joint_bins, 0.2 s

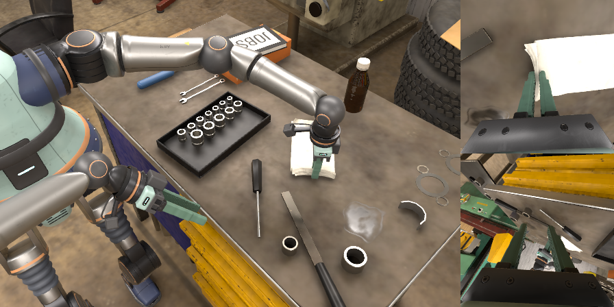R joints 87 -4 -95 92 -134 55 -149, 436 225 982, 47 58 -67, -88 30 -36, 40. L joints 84 57 -103 42 97 -79 27, 471 576 864, -6 5 -100, -68 73 8, 8. Torso joints 349. Camera 843 4 1651, -53 42 -73, 65 76 -4

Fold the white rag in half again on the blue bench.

128 128 128 128 128 128 128 129 129 131 128 133 127 128 129 18 128
